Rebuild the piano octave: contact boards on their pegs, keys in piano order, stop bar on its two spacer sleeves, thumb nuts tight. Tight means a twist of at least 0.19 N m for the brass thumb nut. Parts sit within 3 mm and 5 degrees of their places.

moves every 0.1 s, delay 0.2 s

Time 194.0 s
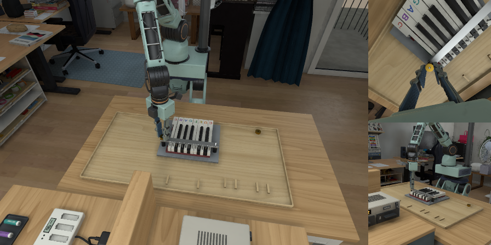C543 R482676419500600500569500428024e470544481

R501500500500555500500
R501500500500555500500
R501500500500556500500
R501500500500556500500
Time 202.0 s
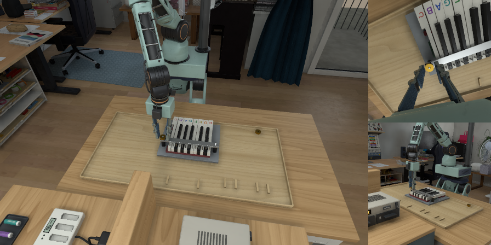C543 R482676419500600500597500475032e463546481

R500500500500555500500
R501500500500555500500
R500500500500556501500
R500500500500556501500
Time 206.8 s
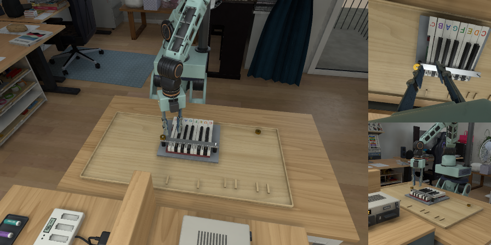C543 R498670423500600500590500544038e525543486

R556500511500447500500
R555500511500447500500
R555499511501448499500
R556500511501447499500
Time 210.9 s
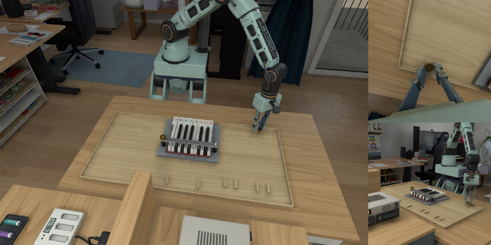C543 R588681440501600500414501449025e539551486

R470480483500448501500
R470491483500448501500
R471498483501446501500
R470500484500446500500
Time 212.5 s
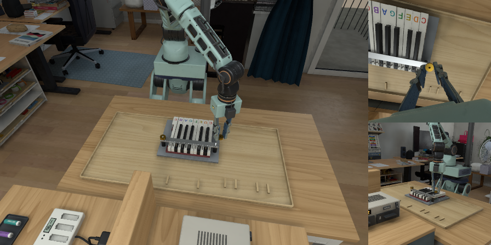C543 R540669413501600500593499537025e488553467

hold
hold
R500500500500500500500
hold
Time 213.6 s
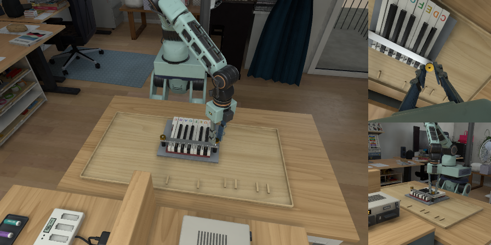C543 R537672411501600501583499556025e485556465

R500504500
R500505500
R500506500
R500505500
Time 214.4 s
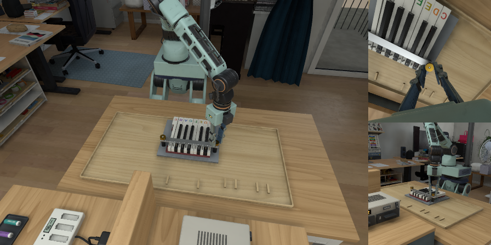C543 R537675411501600500583499556025e485558464

R500502500500556501500
R500502500500556501500
R500502500500556500500
R500502500500556500500
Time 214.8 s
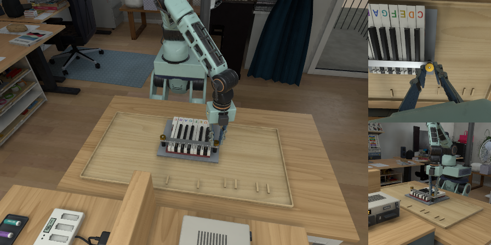C543 R537675411501600500600499494025e493553466

R500502500500556501500
R500502500500556501500
R500502500500556500500
R500502500500557500500
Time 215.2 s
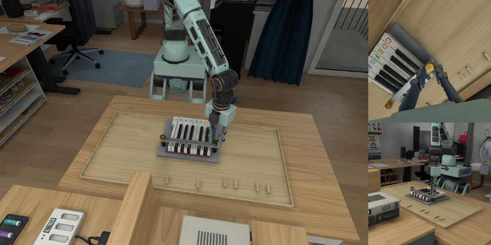C543 R537675411501600500563500422025e500551469

R501502500501556501500
R501502500501556501500
R501502500500556500500
R501502500500556500500
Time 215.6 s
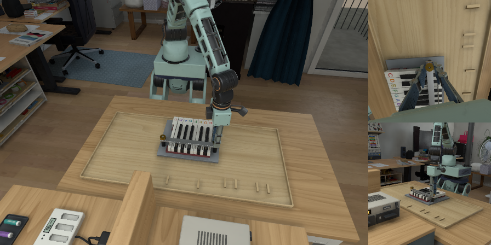C543 R537675411501600500494500400025e506549471

R501502500500556500500
R500502500500557500500
R500502499500556500500
R500502499500557500500
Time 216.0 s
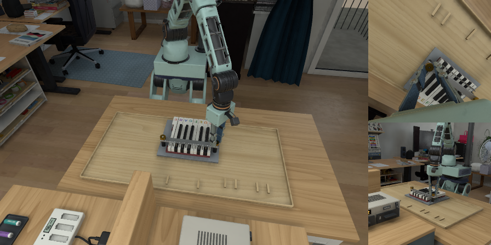C543 R537675411501600500422501437025e513549474

R500502499500556500500
R500502499500556500500
R500502499500556501500
R500502500500556501500e522506506
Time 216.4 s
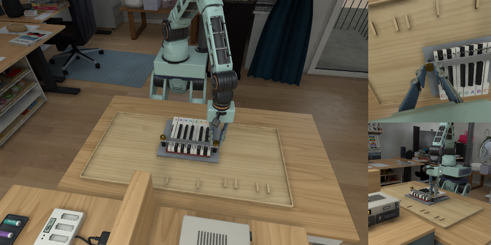C543 R537675411501600500403501526025e522549477

R500502500500556500500
R500502500501556500500
R500502500501557501500
R500501500500556501500
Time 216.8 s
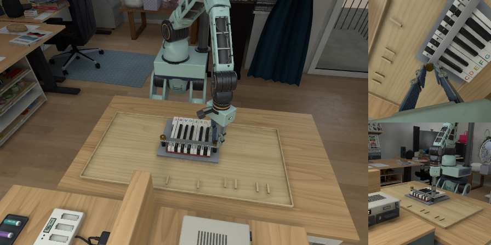C543 R537675411501600500445501583025e528550479

R500501500500556501500
R500501500501556501500
R500501500501556501500
R500501501500557500500
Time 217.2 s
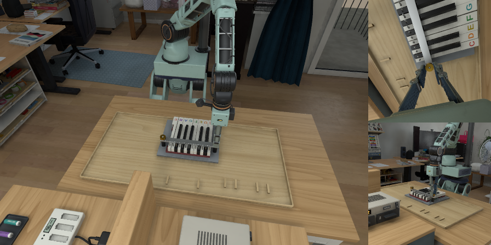C543 R537676411501600500526500596025e535553482

R500501501500556500500
R500501501501552500500e519513504
R500501501501542500500
R500501501501530501500
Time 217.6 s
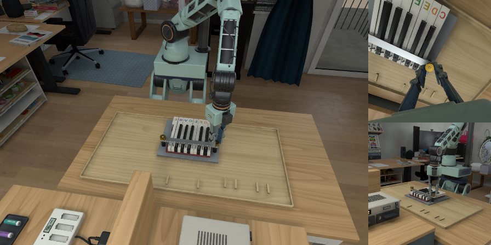C543 R537676411501600500589499545025e542556484

R500501501501524501500
R499503502501523500500e525524506
R500502501501520500500e542543512
R501501501500511501500e532534509
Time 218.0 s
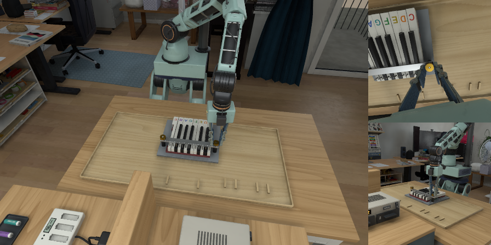C543 R537676411501600500600499494025e548560485

hold
hold
hold
R501501501501476501510
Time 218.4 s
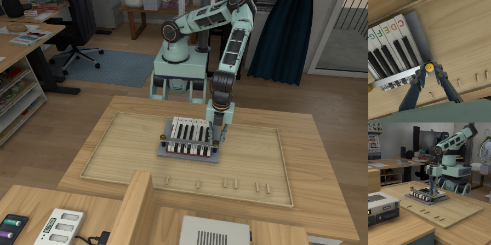C543 R537676411501600500597499476025e559571489

R501501501500453500507
R501501501500445500500e490489497
R499500500500444500500
R500500499500445500500
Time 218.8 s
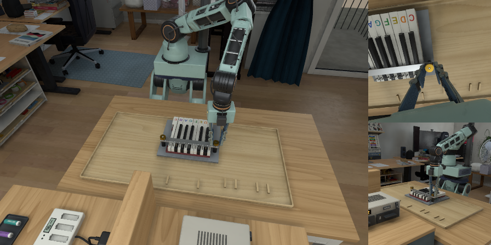C543 R537676411501600500600499509032e557569488

R499499499500445500500
R500499500500443499500e487487497
R500500500500445499500
R500501500500445500500
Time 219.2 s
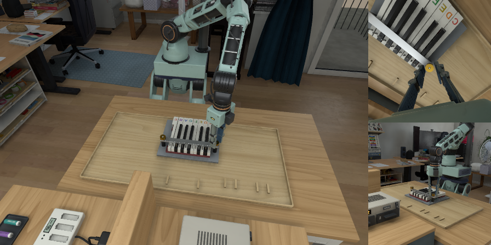C543 R537676411500600501550499587032e550562486

R500500500499444500500
R500499500500445499500
R500499500500444499500e484491495
R500500499500444499500
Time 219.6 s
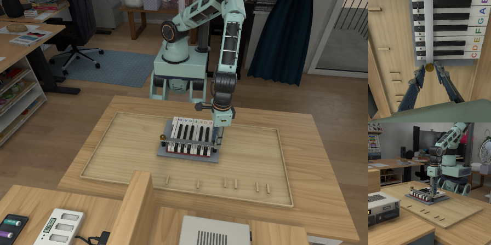C543 R537676411500600500480500598032e545558485

R500500501500445500500
R499500500500444500500
R500500500500444500500
R500500499500445499500
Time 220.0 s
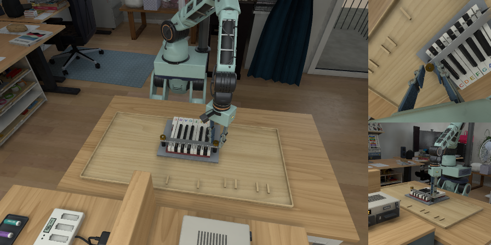C543 R537676411500600500409500541032e536553481

R500500500500445499500e485494495
R500500500500444500500
R500500501500444500500
R499500500500445500500
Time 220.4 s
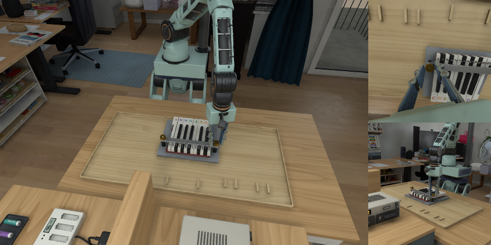C543 R537676411501600500405501470032e530551479

R500500500500445499500
R501500500500445499500
R500500500500445500500
R499500500500444500500e486499496
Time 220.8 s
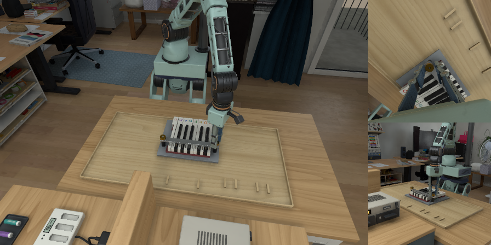C543 R537676411501600500468501405032e520549476

R500500500500444500500
R500500500500445500500
R500500500500444499500
R500500500500445499500
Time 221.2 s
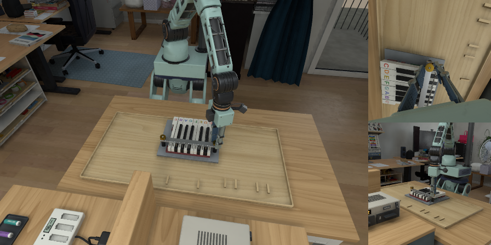C543 R537676411500600500550500413032e514549474

R500500500500445500500
R500500500500445500500
R499500500500448500500e486503495
R499500500500468500500
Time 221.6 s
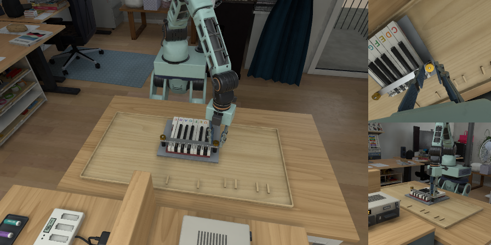C543 R537676411500600500595500468032e508549472

R501500500500488500500
R501501500
hold
hold
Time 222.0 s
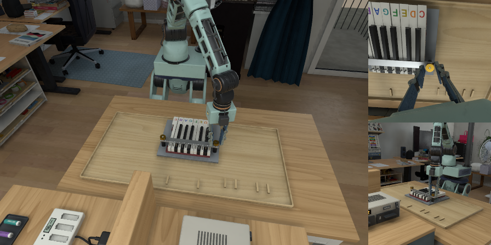C543 R537676411500600500598500518032e504550470

hold
R500500500500524500468
R500500500500547500500
R501499500500556500500
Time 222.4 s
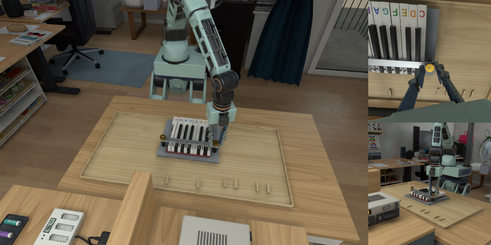C543 R537676411500600500599500514032e504550470

R500499500500556500500
R500499500500556500500e520498507
R500499500500556500500
R500499500500555501500
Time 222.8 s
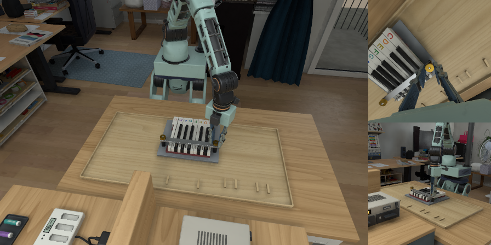C543 R537676411501600501577500437025e509549472

R500499500500555501500
R500499500500556501500
R500499500500556501500
R500499500500556501500e521502507
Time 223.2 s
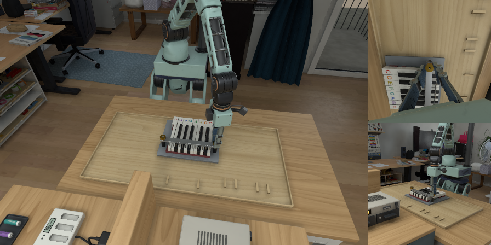C543 R537676411501600500494500400025e519549476

R500499500500555500500
R500499500500555500500
R500499500501555500500
R500499500501556500500e520506506
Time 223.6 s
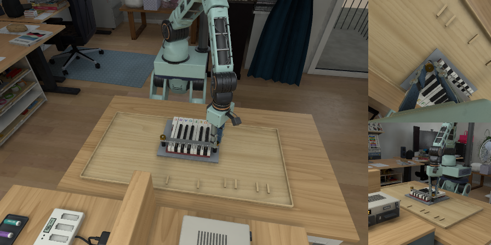C543 R537676411501600500422501437025e527550478

R500499500500556500500
R500499500500555501500
R500499500500555501500
R500499500500555501500
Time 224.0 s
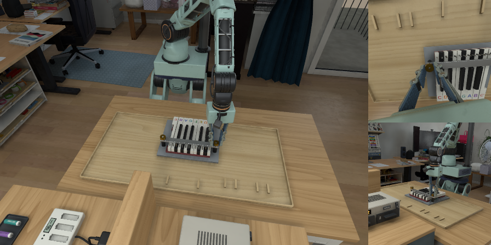C543 R537676411501600500400501506025e533552480

R500499500500555501500
R500499500500555501500e519511506
R500499500501556501500
R500499500501556501500
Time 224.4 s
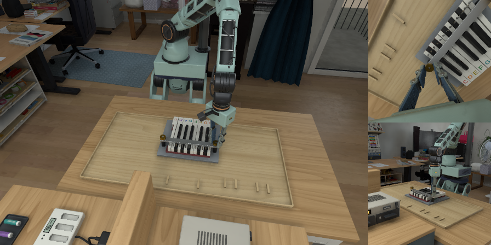C543 R537676411501600500437501578025e540555483

R500499500501556501500
R500499500500556501500e518513505
R500499500500556501500
R500499500501555501500
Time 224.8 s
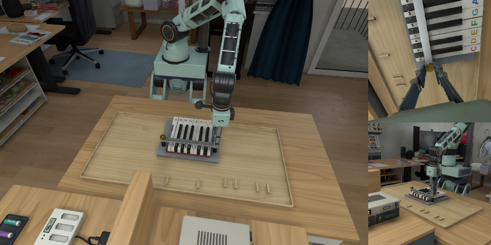C543 R537676411501600500517500599025e547560485

R500499500501555500500e515515504
R500499500500554500500
R501499500500555501500
R501499500500556501500
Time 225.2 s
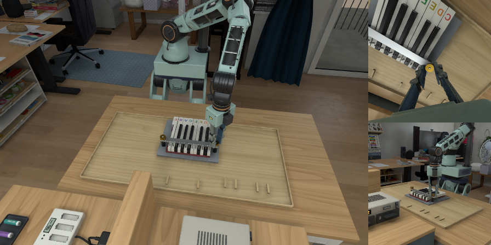C543 R537676411501600500589499545025e555567487

R501499500500552501500
R501499500500532500500e508510503
R501499500500512500500
hold
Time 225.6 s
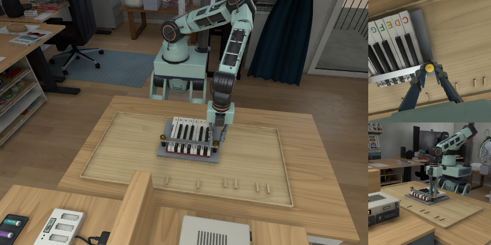C543 R537676411501600500598499480025e558571488

hold
R501499500500476500510
R501499500500453500507
R500499500500444500500
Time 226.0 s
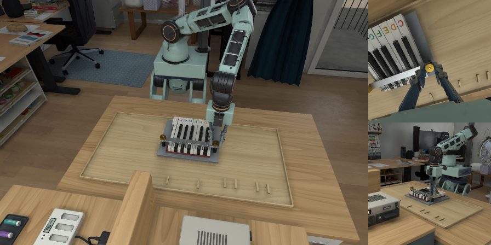C543 R537676411501600500598499479025e560573489

R499500501500444500500e489487497
R500500501500444500500
R499501501499445500500
R500500500499445499500
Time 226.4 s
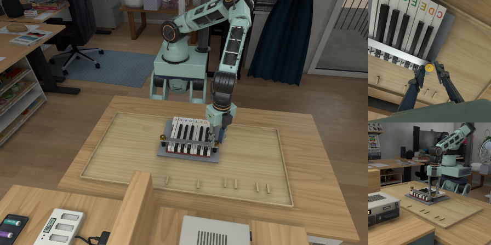C543 R537676411500600501581499559032e555567487

R500500500500445499500e486489495
R500500499500444500500
R500500500500444500500
R500499500500445500500
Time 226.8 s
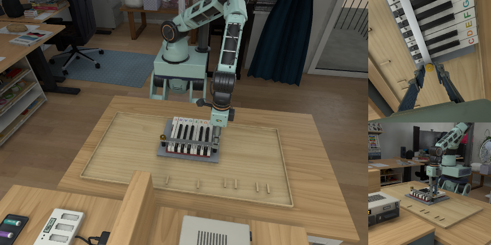C543 R537676411501600500511500599032e549561486

R500500500500444500500
R500500500500445499500e485492495
R500500500500446499500
R500500500500445500500
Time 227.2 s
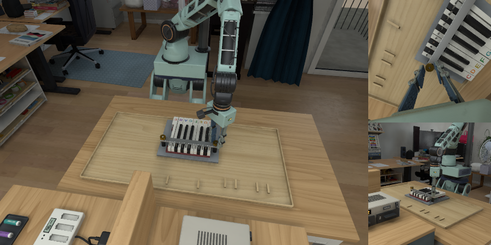C543 R537676411500600500433500574032e541556483

R500500500500444500500
R500499500500445500500
R499500500500445500500
R499500500500444499500e484495495
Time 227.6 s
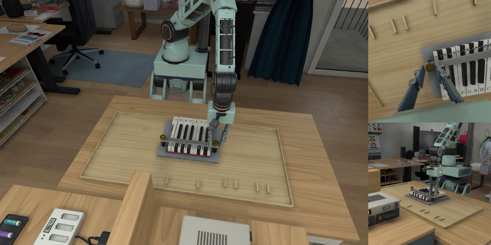C543 R537676411500600500400500501032e534553481

R500500500500445499500
R500500500500444500500
R500500500500445500500
R500500500500445500500
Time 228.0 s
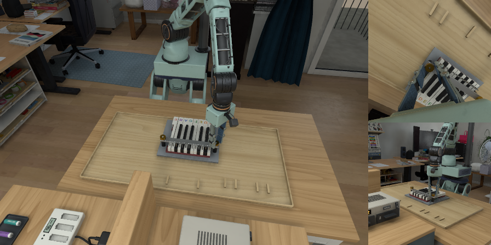C543 R537676411501600500433501426032e527551478

R500500500500444500500
R500500500500445500500
R500500500500445499500e484499495
R500500500500446499500
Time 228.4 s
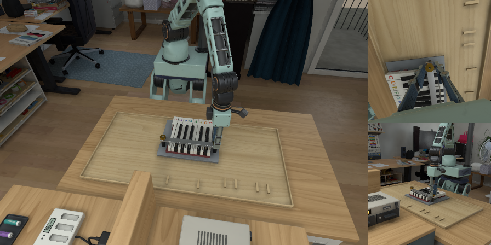C543 R537676411500600500511500401032e519549476

R500500500500444500500
R499500500500445500500
R500500500500444500500
R500500500500444500500
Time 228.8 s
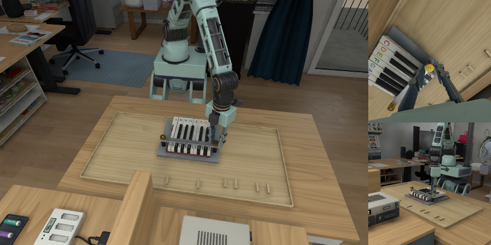C543 R537676411500600500586500449032e510549472

R500500500500449500500e486502495
R500500500500468499500
R500500500500488499500
hold
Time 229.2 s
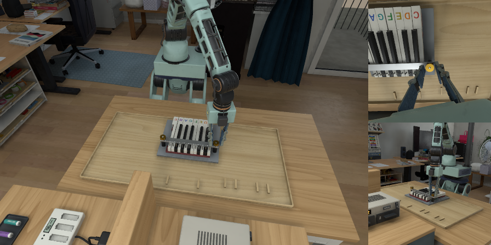C543 R537676411500600500599500513032e505550471

hold
R500500500501524500468
R500500500501547500500
R501500500500555501500
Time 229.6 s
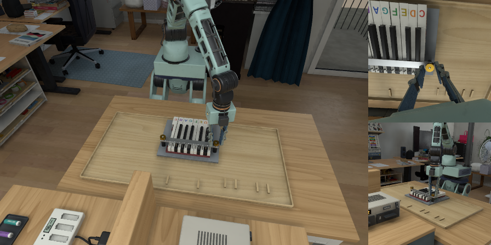C543 R537676411501600501600499504032e504550470

R500500501500556501500e521497507
R500500501500555501500
R500500500500555501500
R500500500500555501500
